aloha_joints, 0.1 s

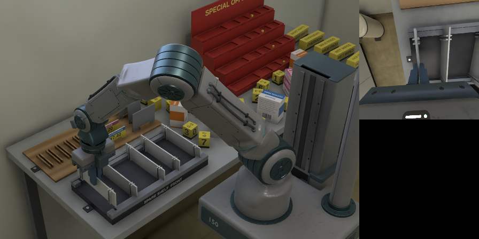R joints 16 36 -48 116 38 42 4, 325 -374 82, 0 -6 -100, -100 1 0, 3. Torso joints 544. Base. Camera 965 612 1115, -57 -58 -58, -72 70 0
[0.272, 0.623, -0.843, 2.024, 0.659, 0.727, 0.070, 0.03, 0.544, 0.000, 0.000, 0.000]

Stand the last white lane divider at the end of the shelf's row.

[0.280, 0.632, -0.829, 2.028, 0.671, 0.714, 0.062, 0.00, 0.544, 0.000, 0.000, 0.000]
